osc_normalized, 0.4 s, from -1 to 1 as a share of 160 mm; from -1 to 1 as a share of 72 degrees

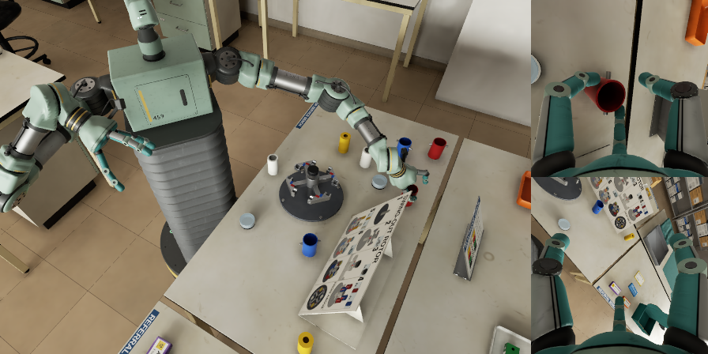R 384 -102 485, 48 61 -63, 87 -39 29, 142, tips 0 -82 147, 71 41 147, -71 41 147. L 472 758 87, 9 61 -79, 11 78 62, 63, tips 0 39 147, 34 -20 147, -34 -20 147. Base. Camera 1075 33 1159, -61 17 -78, 32 95 -4

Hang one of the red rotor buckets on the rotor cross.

[0.000, 0.000, 0.000, 0.000, 0.000, 0.000, -1.00, 0.000, 0.000, 0.000, 0.000, 0.000, 0.000, 0.000, 0.000, 0.000, 0.001, 0.001, 0.008, 0.000, 0.000, 0.000, 0.43, 0.000, -0.042, -0.012, -0.058, 0.037, -0.022, 0.060, 0.031, -0.021, 0.000, 0.000, 0.000]
